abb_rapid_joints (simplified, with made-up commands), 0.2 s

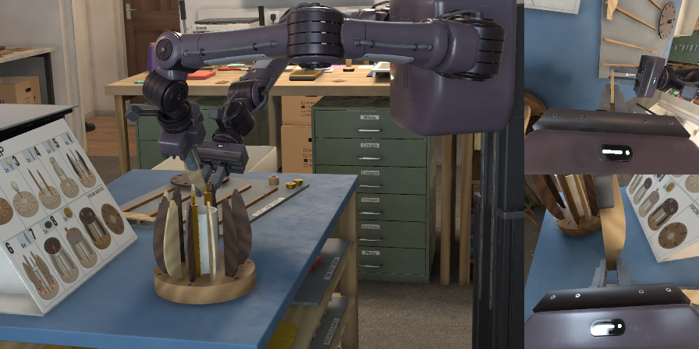R joints 93 58 -122 110 -9 2 -107, 536 -92 105, 43 68 -60, 87 -48 7, 17. L joints 98 13 -105 60 -62 46 -63, 563 -34 182, -24 -55 -80, -42 -68 60, 4. Torso joints 772. Base. Camera 668 1697 574, -14 -96 -24, -99 15 -4
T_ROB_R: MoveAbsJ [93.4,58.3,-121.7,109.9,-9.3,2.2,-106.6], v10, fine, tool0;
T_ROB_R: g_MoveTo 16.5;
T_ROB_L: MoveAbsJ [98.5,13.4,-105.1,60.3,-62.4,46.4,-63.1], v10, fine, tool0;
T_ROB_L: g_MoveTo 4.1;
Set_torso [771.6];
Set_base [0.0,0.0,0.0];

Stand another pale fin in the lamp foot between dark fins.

T_ROB_R: MoveAbsJ [93.5,58.1,-121.7,109.8,-9.8,2.2,-106.4], v10, fine, tool0;
T_ROB_R: g_MoveTo 30.5;
T_ROB_L: MoveAbsJ [98.5,13.4,-105.2,60.4,-62.5,46.3,-63.1], v10, fine, tool0;
T_ROB_L: g_MoveTo 0.1;
Set_base [0.0,0.1,0.0];
